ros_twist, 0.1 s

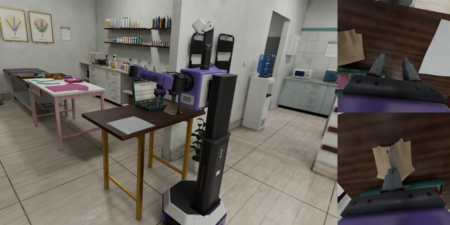R 445 -167 91, 0 0 -100, 4 100 0, 3. L 420 41 123, 0 0 -100, 5 100 0, 49. Base. Camera -735 1213 579, 63 -71 -31, -73 -68 7

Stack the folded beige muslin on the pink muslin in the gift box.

right_twist: {linear: {x: 0.005, y: -0.003, z: 0.101}, angular: {x: 0.00, y: 0.00, z: 0.00}}
right_gripper: {position: 0.000}
left_twist: {linear: {x: 0.000, y: 0.000, z: 0.000}, angular: {x: 0.00, y: 0.00, z: 0.00}}
left_gripper: {position: 0.049}
cmd_vel: {linear: {x: 0.000, y: 0.000}, angular: {z: 0.00}}
